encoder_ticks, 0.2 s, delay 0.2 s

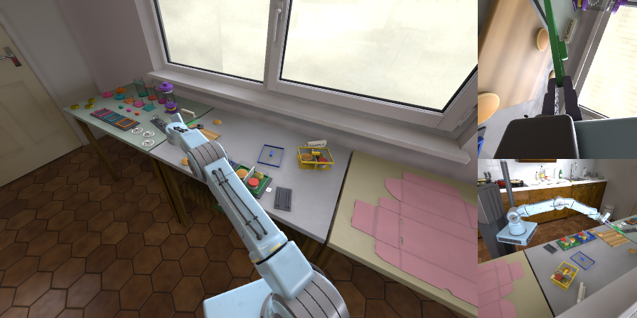R joints -18 69 -5 43 -81 27 -26, 911 166 918, 89 -17 -42, 45 24 86, 9. Torso joints 467. Base. Head -18 42. Camera 20 159 1462, 71 -23 -67, -31 -95 0
1846,2836,1996,2541,1122,2351,1752,9,467,0,0,2048,1844,2525

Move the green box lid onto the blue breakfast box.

1840,2849,1979,2543,1108,2338,1795,0,467,0,0,2048,1843,2525
